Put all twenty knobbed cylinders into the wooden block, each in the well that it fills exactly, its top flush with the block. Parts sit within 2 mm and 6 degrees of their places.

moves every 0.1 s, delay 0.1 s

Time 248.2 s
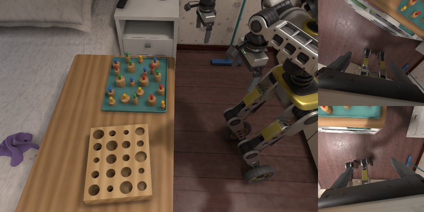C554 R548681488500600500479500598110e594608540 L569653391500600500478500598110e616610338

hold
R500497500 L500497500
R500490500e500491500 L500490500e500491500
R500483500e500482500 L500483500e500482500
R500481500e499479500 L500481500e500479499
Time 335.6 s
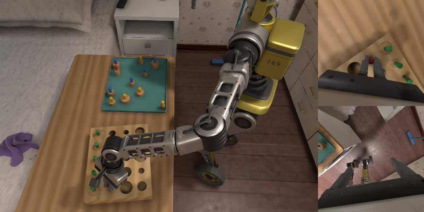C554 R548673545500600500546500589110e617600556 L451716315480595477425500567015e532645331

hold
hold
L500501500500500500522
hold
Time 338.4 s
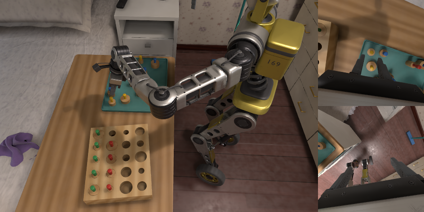C554 R547673545500600500546500589110e617601556 L443706424469595499497500600037e499651361

L496500557500512501500
L496500558501512501500
L496501558501513500500
L496502557500513500500
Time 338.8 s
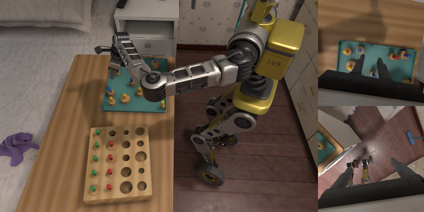C554 R548673545500600500546500589110e617601556 L441706448469595505515500599037e492652380

L496506552500511500500
L497512543500509500500
L499514528500506500500
L500511512
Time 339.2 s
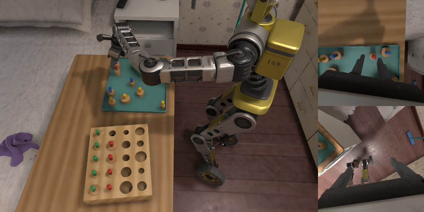C554 R548673545500600500546500589110e617601556 L440709469471595509530500595037e490654399

L499506502501501501500
L499503499
hold
hold
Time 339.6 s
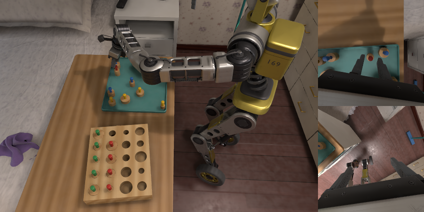C554 R548673545500600500546500589110e617601556 L440711470471595510532500595037e490655402

hold
L500512500
L500522500
L500522500
L500513501
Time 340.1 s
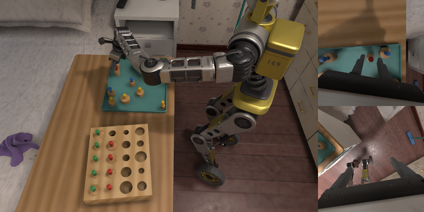C554 R548673545500600500546500589110e617601556 L440716470471595510532500595037e491657402

L500507501
L500502500
hold
hold
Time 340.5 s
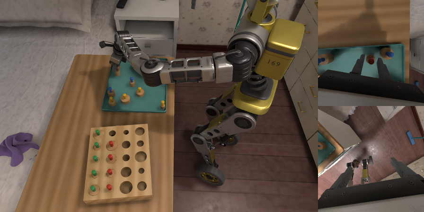C554 R548673545500600500546500589110e617601556 L440720471471595510532500595037e491659403

L500499500500500500464
hold
L500500500
hold
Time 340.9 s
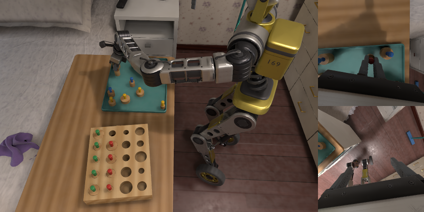C554 R548673545500600500546500589110e617601556 L440720470471595510532500595015e491659403

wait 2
L500485500
L500470498500499500500
L501460486500497500500
L502461472500494500500
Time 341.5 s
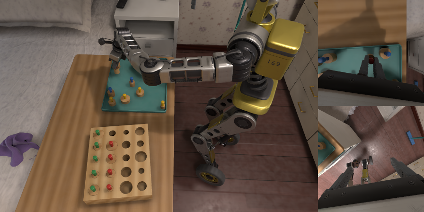C554 R547673545500600500546500589110e617601556 L440713470470595510531500595015e490656402

L502469458500491500500
L503480450500489499500
L504489445500488499500
L504494443500487499500
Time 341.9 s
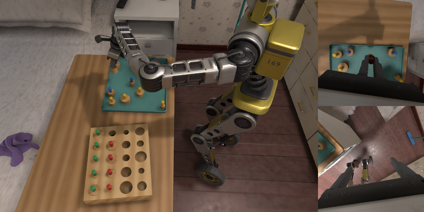C554 R548673545500600500546500589110e617601556 L441700454469595507520500598015e491650387

L504498443500487500500
L504500443499488500500
L504500443499488500500
L504500443500488499500
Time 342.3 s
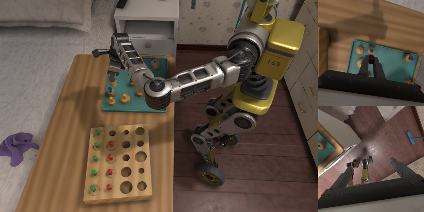C554 R548673545500600500546500589110e617601556 L442699430468595501502500600015e496649368

L504501443500488499500
L504500444500488500500
L504500444500487500500
L504500443500487500500
